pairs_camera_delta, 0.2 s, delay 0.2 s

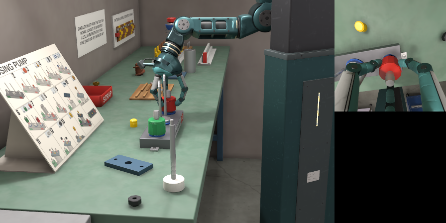R 4 -34 1499, 3 96 29, 76 -21 61, 43, tips 0 -30 152, 25 15 152, -26 15 152. Base. Camera 477, -3 -96 -29

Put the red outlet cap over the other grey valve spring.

position x=-1 y=+0 z=+0 rotation rx=+0.0 ry=+0.0 rz=+0.1 grip=+4 thumb thumb_x=+0 thumb_y=-2 thumb_z=+0 index index_x=+2 index_y=+1 index_z=+0 middle middle_x=-2 middle_y=+1 middle_z=+0 | base forward=+0 left=+0 turn_left=+0.0
